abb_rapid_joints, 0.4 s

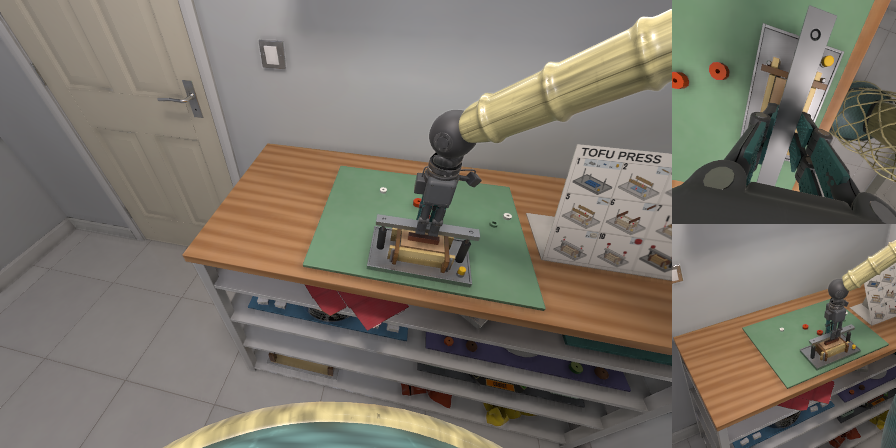R joints 139 29 28 116 -56 -49 -30, 662 -192 134, 0 0 -100, -98 18 0, 26. Torso joints 648. Base. Camera 132 3 640, 71 3 -70, 5 -100 0
MoveAbsJ [139.2,28.9,27.7,115.9,-56.5,-49.2,-29.8], vmax, fine, tool0;
g_MoveTo 25.9;
Set_torso [648.3];
Set_base [0.0,0.0,0.0];

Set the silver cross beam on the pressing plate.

MoveAbsJ [137.9,28.8,27.5,116.0,-57.9,-47.9,-28.8], vmax, fine, tool0;
g_MoveTo 0.2;
Set_base [-0.1,0.0,0.0];
